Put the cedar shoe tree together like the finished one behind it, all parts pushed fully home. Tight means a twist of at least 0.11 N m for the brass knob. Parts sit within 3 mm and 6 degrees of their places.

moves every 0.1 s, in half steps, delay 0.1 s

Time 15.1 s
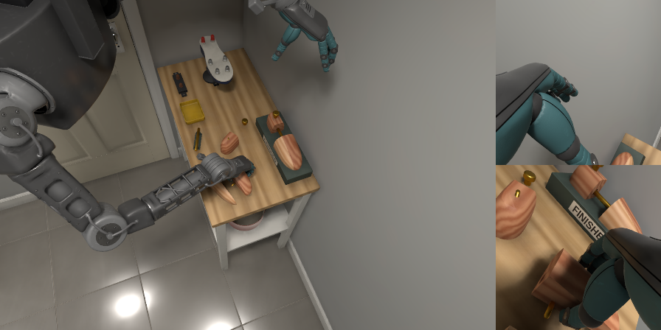C560 R505766384501600500575499566050t516514624i521580625m503578625r487575621e421698311 L539627386501600500402500521096t515512623i521394624m504394625r487393622e496616473

R493510499
R500506500
hold
hold
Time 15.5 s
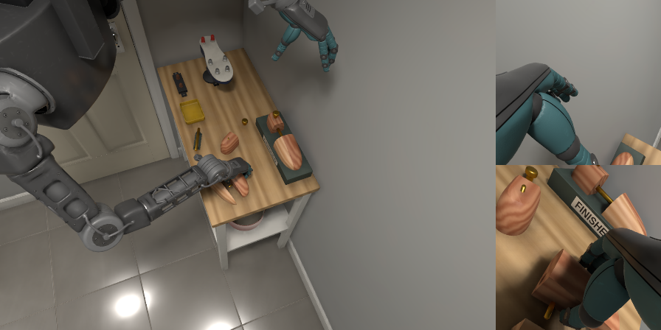C560 R503768384501600500576499565050t515513625i521580625m503578625r487576621e418699311 L539627386501600500402500521096t515512623i521394624m504394625r487393622e496616473

hold
R500504496
R499510494
R497514495
R498516496
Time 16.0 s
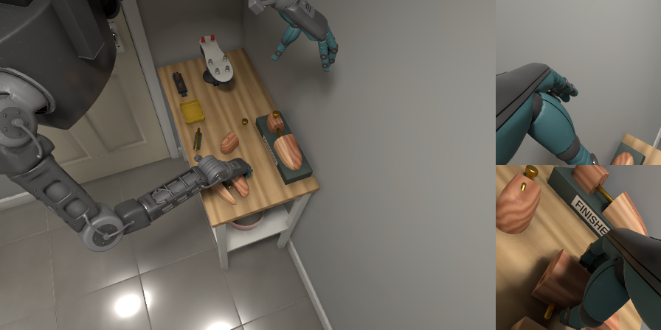C560 R503769383501600500576499565050t515513625i521580625m503578625r487576621e418699311 L539627386501600500402500521096t515512623i521394624m504394625r487393622e496616473

R498514496
R499510498500498500500
R499508498
R502504499
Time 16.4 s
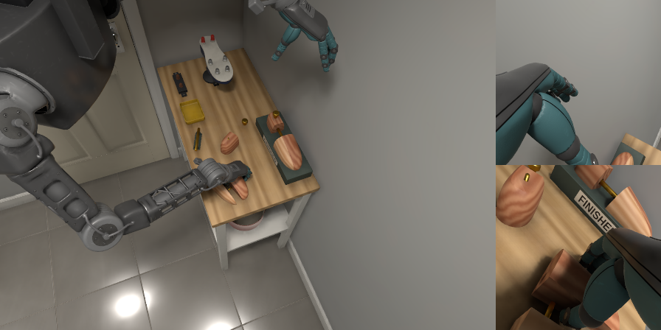C560 R503772383501600500576499565050t515513625i521580625m503578625r487576621e418699311 L539627386501600500402500521096t515512623i521394624m504394625r487393622e496616473

hold
hold
hold
R499500498
R503498496498502501500
